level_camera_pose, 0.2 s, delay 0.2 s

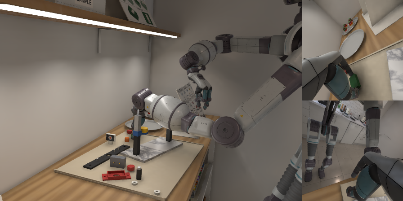R 281 296 1469, 0 100 0, 45 0 -89, 17, tips 22 32 153, 23 84 154, 9 54 92. L -66 478 1480, -27 96 0, 1 0 -100, 24, tips 22 -27 153, 22 -88 155, 9 -55 92. Base. Camera 1327, 1 19 98, 100 -5 0
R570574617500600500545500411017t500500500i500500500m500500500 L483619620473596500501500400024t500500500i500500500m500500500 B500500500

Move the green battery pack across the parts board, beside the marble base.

Ri500501500 L483612620473596500501500400007t501490499i501508498m500500493
